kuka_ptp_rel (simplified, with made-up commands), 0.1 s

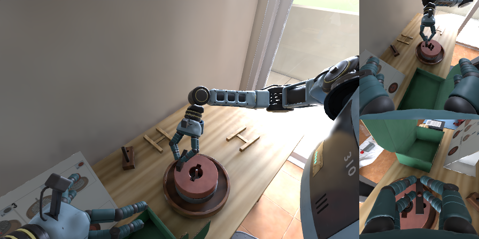R joints 24 40 -32 102 89 -75 28, 442 -84 201, -3 77 -64, 100 5 0, 6, tips 19 -12 130, 19 10 129, -19 15 130, -19 -14 130. L joints 70 68 -64 101 128 -69 30, 478 178 373, 5 -79 -61, -100 -6 1, 112, tips 19 81 122, 19 -81 122, -19 -81 122, -19 81 122. Torso joints 771. Base. Camera 264 261 737, 34 -65 -68, -90 -43 -3

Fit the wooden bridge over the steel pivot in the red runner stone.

R: GRIP(0.0)
R: SET_thumb({thumb_x 0.0, thumb_y 3.8, thumb_z -1.6})
R: SET_index({index_x 0.0, index_y -5.3, index_z -2.6})
R: SET_middle({middle_x 0.0, middle_y -5.2, middle_z -2.5})
R: SET_ring({ring_x 0.0, ring_y 5.2, ring_z -2.4})
